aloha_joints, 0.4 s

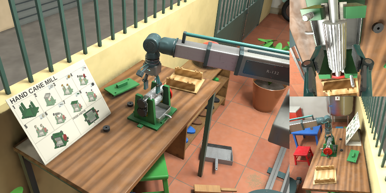R joints -17 95 107 109 0 -95 -72, 693 197 157, 0 0 -100, 100 -1 0, 54. Torso joints 637. Camera 77 1194 883, 46 -70 -55, -84 -55 0
[-0.295, 1.656, 0.107, 0.109, 0.005, -1.658, -1.264, 0.56, 0.637]

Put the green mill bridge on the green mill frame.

[-0.201, 1.676, 0.139, 0.141, 0.005, -1.677, -1.271, 0.51, 0.637]
